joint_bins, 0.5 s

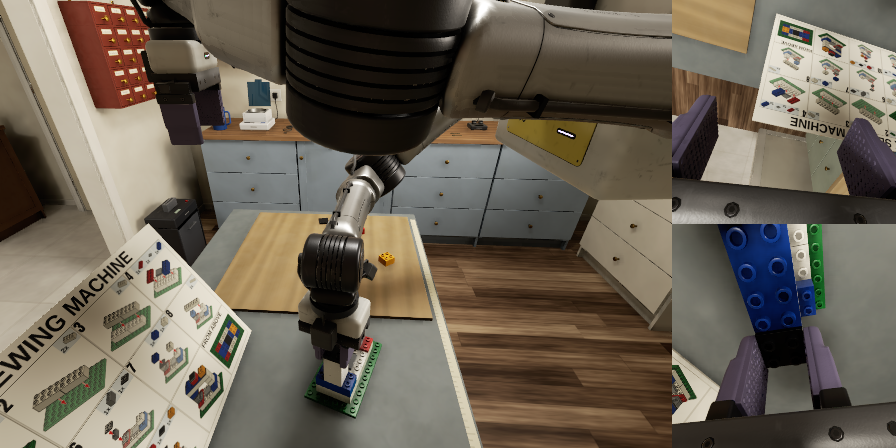R joints 53 -10 -80 71 50 -92 12, 429 172 119, 0 -1 -100, -91 41 0, 31. L joints 93 14 -78 70 88 -103 56, 614 49 443, 0 0 -100, 0 100 0, 94. Torso joints 479. Base. Camera 437 516 549, -3 -86 -50, -100 3 0

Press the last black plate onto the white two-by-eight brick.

128 128 128 128 128 127 128 125 128 128 128 128 128 128 128 255 128 128 128 128
